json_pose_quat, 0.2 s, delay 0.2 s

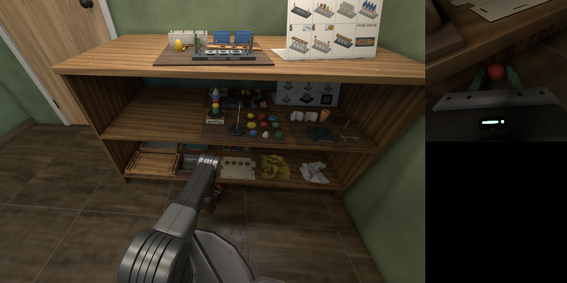R 448 -475 21, 31 -83 -47, -94 -35 0, 47. Base. Head -34 42. Camera -100 -49 1089, 61 -42 -67, -57 -82 0
{"arm": {"position": [0.448, -0.475, 0.021], "rotation": [0.293, 0.706, -0.488, 0.421], "gripper": 0.047}, "base": [0.000, 0.000, 0.000], "head": [-0.601, 0.731]}

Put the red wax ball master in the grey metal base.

{"arm": {"position": [0.449, -0.478, 0.019], "rotation": [0.295, 0.704, -0.491, 0.420]}}
